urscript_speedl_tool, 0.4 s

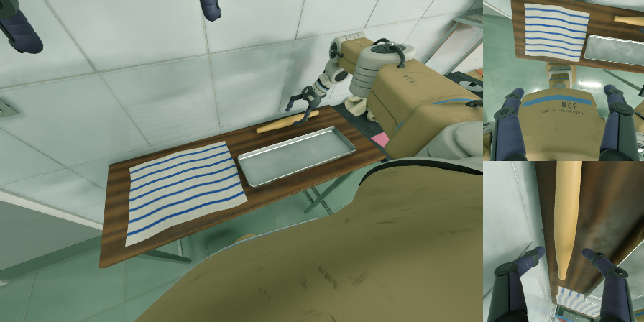R 232 492 589, -41 91 9, 38 26 -89, 60, tips 0 -38 146, 0 38 146. L -95 41 178, 0 100 0, 86 0 51, 126, tips 0 75 146, 0 -74 147. Base. Camera 552, 0 82 57, 100 0 0

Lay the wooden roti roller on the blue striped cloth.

speedl(in_tool([0.027, 0.002, 0.082, 0.00, 0.00, 0.00]), a=5) # right
rq_move(134) # right
set_thumb([0.000, 0.000, 0.000]) # right
set_index([0.000, 0.000, 0.000]) # right
speedl(in_tool([0.000, 0.000, 0.000, 0.00, 0.00, 0.00]), a=5) # left
rq_move(0) # left
set_thumb([0.000, 0.000, 0.000]) # left
set_index([0.000, 0.000, 0.000]) # left
set_base([0.000, 0.000, 0.000])
